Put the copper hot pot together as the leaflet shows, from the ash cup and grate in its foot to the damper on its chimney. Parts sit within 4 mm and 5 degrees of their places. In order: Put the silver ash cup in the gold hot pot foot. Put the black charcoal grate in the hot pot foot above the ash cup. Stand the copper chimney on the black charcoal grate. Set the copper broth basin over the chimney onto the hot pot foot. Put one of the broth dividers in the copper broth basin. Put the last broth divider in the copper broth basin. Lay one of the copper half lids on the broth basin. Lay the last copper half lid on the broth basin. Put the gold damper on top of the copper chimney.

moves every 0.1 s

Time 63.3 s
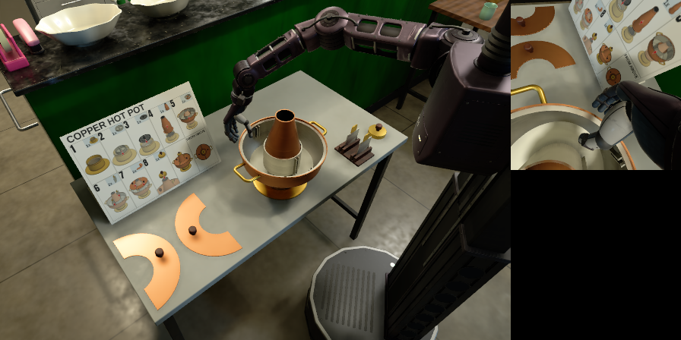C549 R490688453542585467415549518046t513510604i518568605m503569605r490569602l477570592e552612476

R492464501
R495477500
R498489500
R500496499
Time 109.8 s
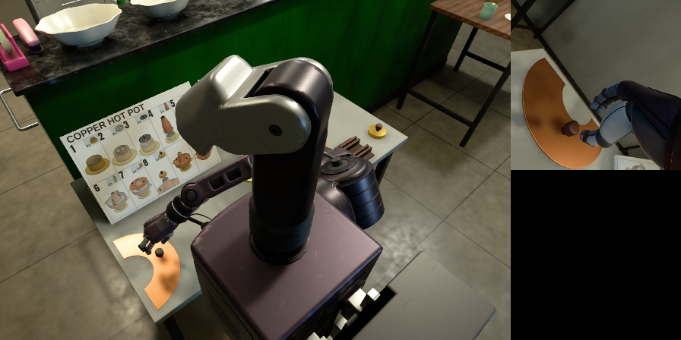C549 R432717372465594503430476433036t513515604i520564606m506564605r491534555l482533550e518647394

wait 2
R500500499
R500501499
R500506499
R500512500
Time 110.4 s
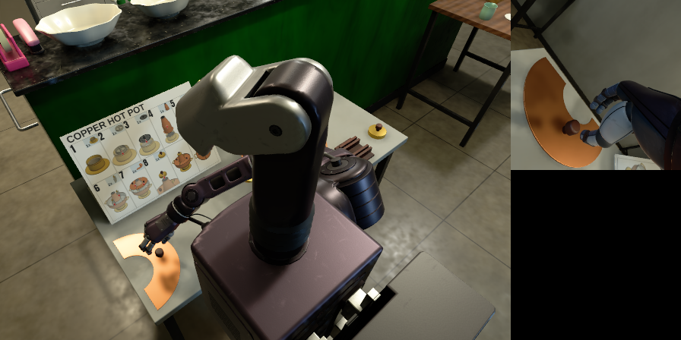C549 R432718372465594504430476433036t513515604i520564606m506564605r491534555l482533550e519648394

R500517500
R500520499i500499500
R500519499t500505499i500497499m500497499
R500516499t500503500i500497500m500497500
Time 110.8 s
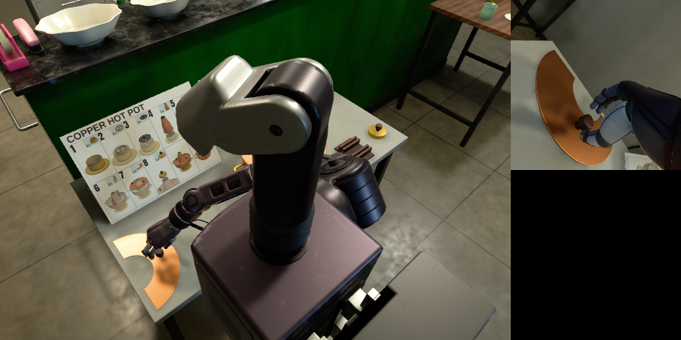C549 R432725372465594503430476433034t513516604i520563605m506563605r491534555l482533550e519655389

R501509499t500506500i500497500m500497500
R500503499t500499500i500501500m500501500
Rt500499500i500501500m499500500
Rt500503500i500495500m500496500
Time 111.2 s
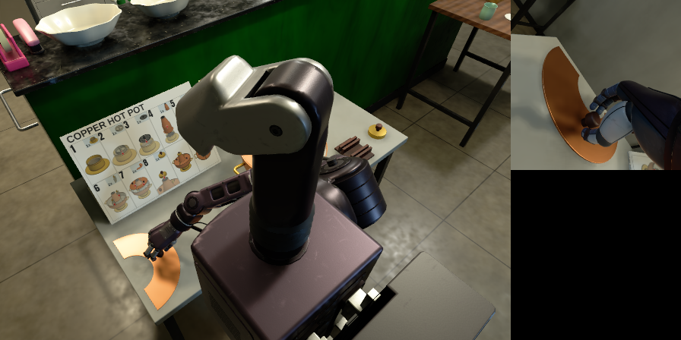C549 R432728372465594503430476433031t513518604i520561605m505561605r491534555l482533550e519657387

Rt500504500i500495500
Ri500495500m500496500
Rt500503500i500495500m500496500
Ri500495500m500496500
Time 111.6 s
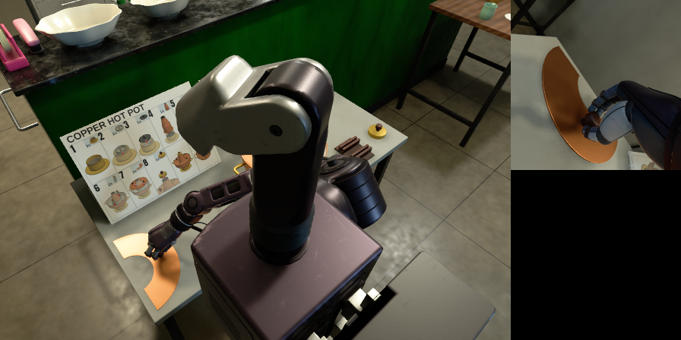C549 R432728372465594504430476433021t513522604i520555605m505556605r491534555l482533550e519657387

Rt500498500i500495500m500495500
Rt500503499i500498499m500499499
Rt501511497i499496498m500497498r500501498l501501499
Rt502518495i499494498m500495497r500500497l501500498
Ri499493498m500494498l501500498
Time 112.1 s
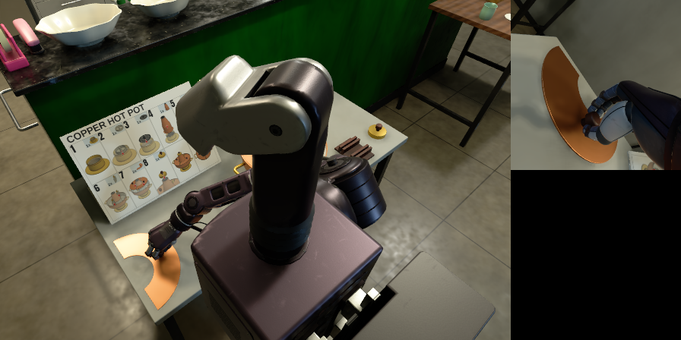C549 R432728372465594504430477433018t513524604i520553605m506555605r492534553l482533548e518657387

Ri499492498m499493498r500500498l500500498
Rm499492497r500500498l500500498
Rr500500498
Rt501516495r500500498l501501498
hold
Rr500500498l500500498
R500495499
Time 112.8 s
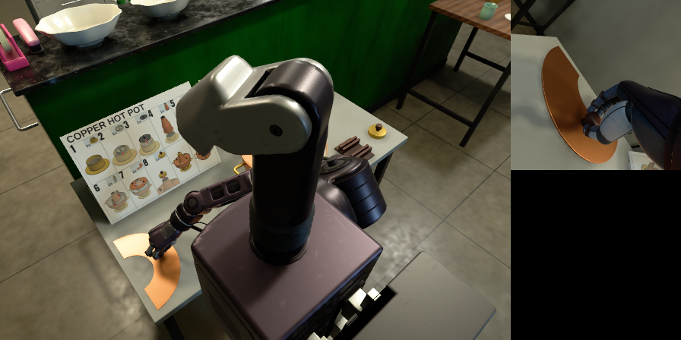C549 R432727372465594504430477433018t513524604i520553605m505554605r492534549l482533544e518657387

R500487499
R499480499i498492497r500501499l500501499
R499477499
R500481499
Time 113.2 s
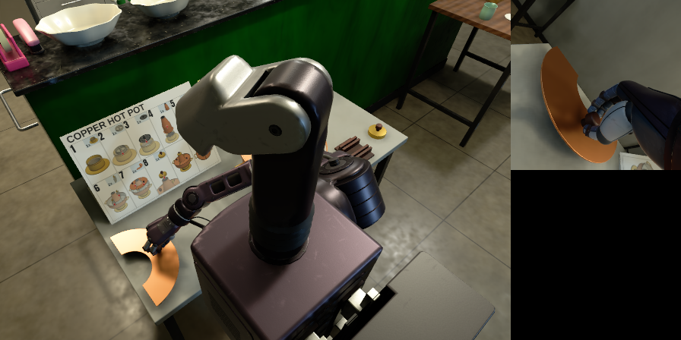C549 R432720372465594504430477433018t513524604i520553605m505554605r492534548l482534543e519652391

hold
Rr500501499l500501499
hold
hold
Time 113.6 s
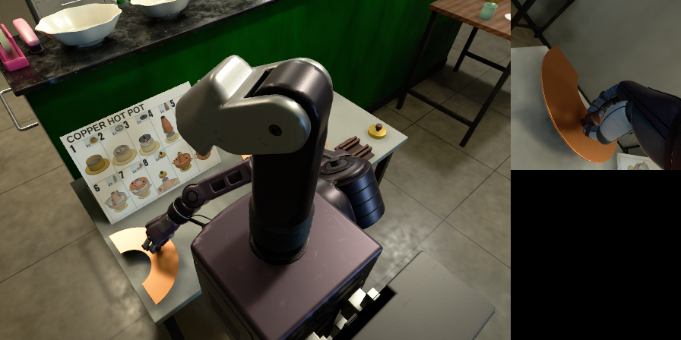C549 R432719372465594504430477433018t512524604i520553605m505554605r492535547l482535542e519650393

R502490503
R505481509e506483512
R509469517
R512460522
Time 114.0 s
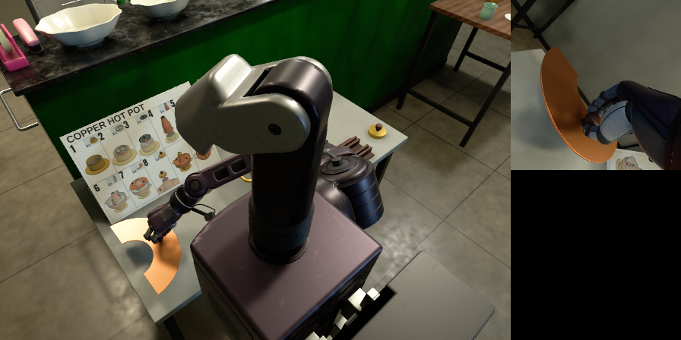C549 R435710377465594504430477433018t512524604i520553605m505554605r492535547l482535542e522644397

R514455525
R514453526
R514453526499500500500e521473513
R514452526e521473511
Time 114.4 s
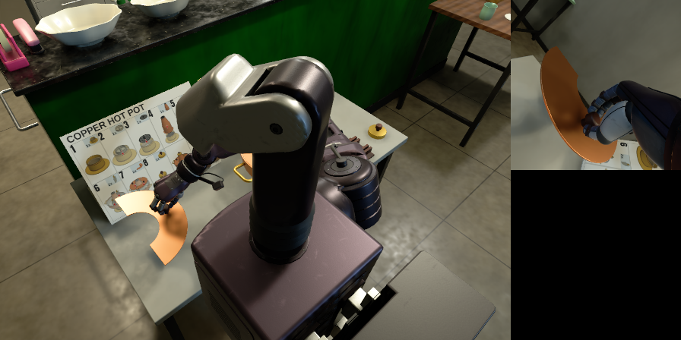C549 R441692389465594503430476433018t512524604i520553605m505554605r492535547l482535542e531633403

R514453526e520474509
R514453526
R513453526
R513453525499500499500
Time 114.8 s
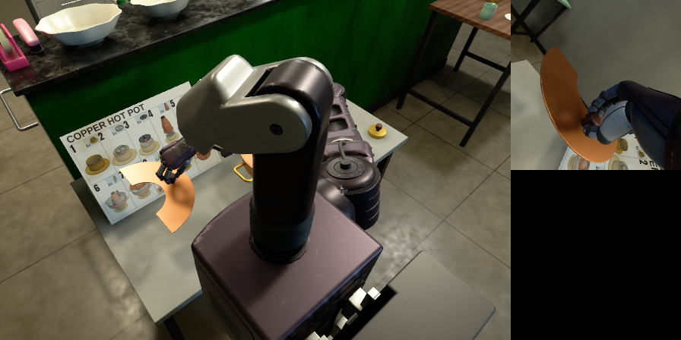C549 R447673400465594503430476433018t512524604i520553605m505554605r492535547l482535542e539623406

R514453526
R514453526e513479502
R514453526e509479502
R513453526e508479501
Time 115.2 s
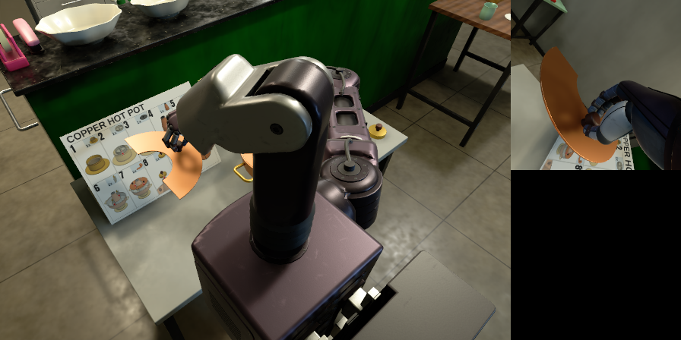C549 R452654411466594502429476433018t512524604i520553605m505554605r492535547l482535542e544615407

R514454526e505482501
R513456524e502484501
R510464519e500485501
R507475512
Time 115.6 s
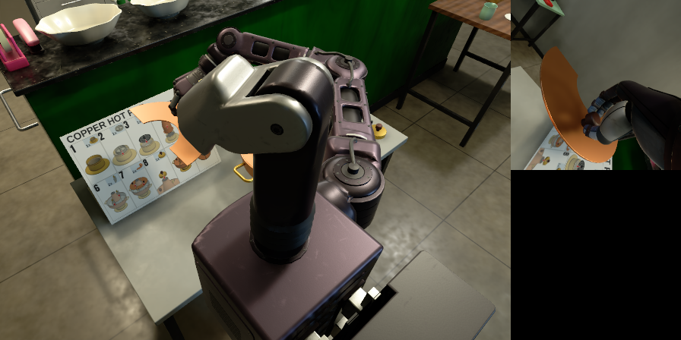C549 R457638420466594502429476433018t512524604i520553605m505554605r492535547l482535542e546608407

R503486505
R501494501
hold
hold
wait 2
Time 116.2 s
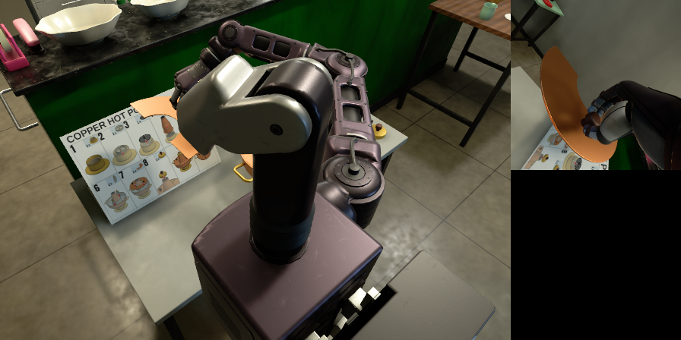C549 R458636421466594502429476433018t512524604i520553605m505554605r492535547l482535542e545606407

hold
R500498497
hold
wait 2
B500498500
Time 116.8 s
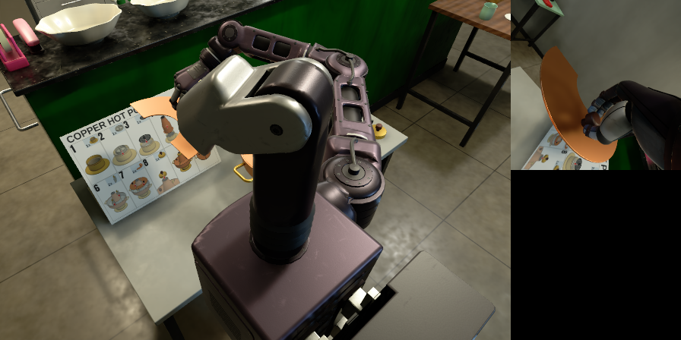C549 R458636421466594502429476433018t512524604i520553605m505554605r492535547l482535542e545606407

B498492500
R501499499 B496484500
B494476500
B492468500
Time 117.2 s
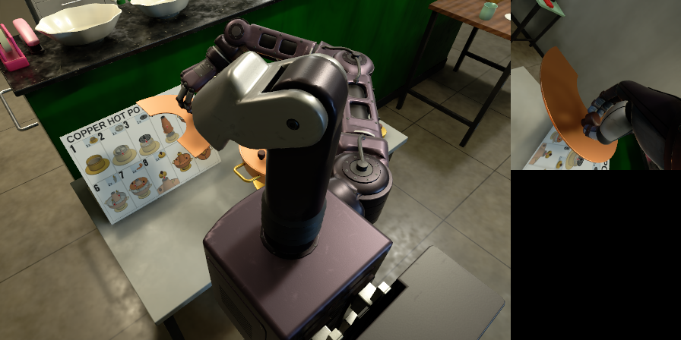C549 R463636424466594502429477433018t512524604i520553605m505554605r492535547l482535542e551606410

B490461499
B489454499
B488449500
B487445500
